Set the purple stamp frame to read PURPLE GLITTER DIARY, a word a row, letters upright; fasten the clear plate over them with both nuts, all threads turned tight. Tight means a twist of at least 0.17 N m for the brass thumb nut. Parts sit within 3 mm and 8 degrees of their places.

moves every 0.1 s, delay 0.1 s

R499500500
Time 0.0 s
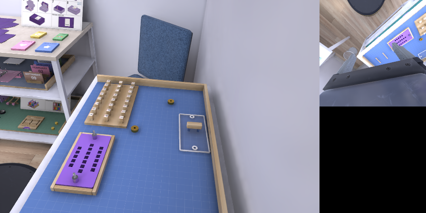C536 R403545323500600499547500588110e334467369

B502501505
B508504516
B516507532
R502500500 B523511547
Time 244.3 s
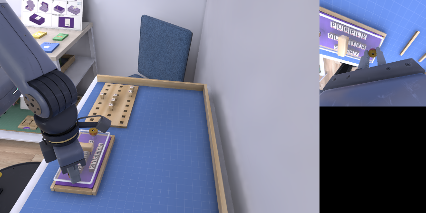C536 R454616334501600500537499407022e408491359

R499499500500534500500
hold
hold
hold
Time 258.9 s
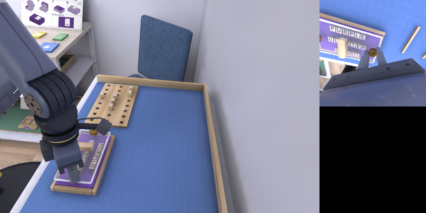C536 R454616334500600500546500411023e408491359

hold
R500499500500500500513
hold
hold
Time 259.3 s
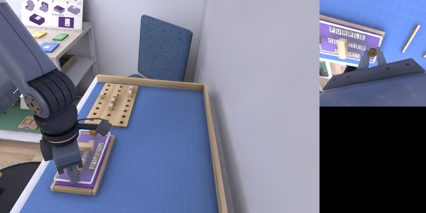C536 R454616334500600500545500411027e408491359

hold
R499498500
R499492501
R499483501
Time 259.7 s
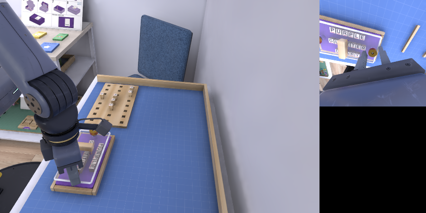C536 R454616334500600500545500411036e408490359

R499470500
R499460500
R499455500
R499457500
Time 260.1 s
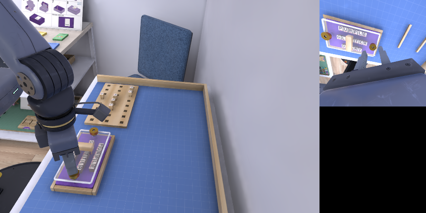C536 R454602334500600500545500411036e400483364

R499467500
R499478500
R500489500
hold
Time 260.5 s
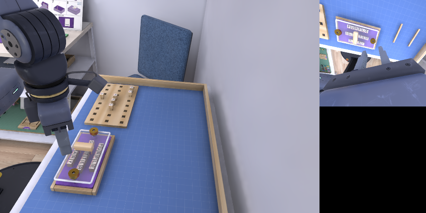C536 R454589334500600500545500411036e395479366

hold
R499500500
hold
hold
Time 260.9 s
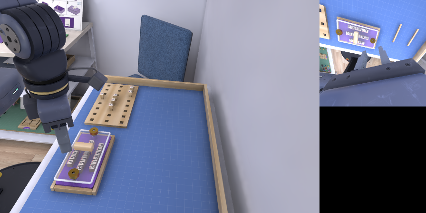C536 R454589334500600500545500411036e395479366

hold
hold
hold
hold
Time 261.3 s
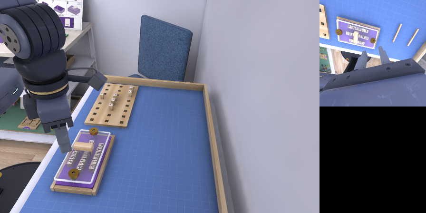C536 R454589334500600500545500411036e395479366

R500500500
hold
R499500500
done
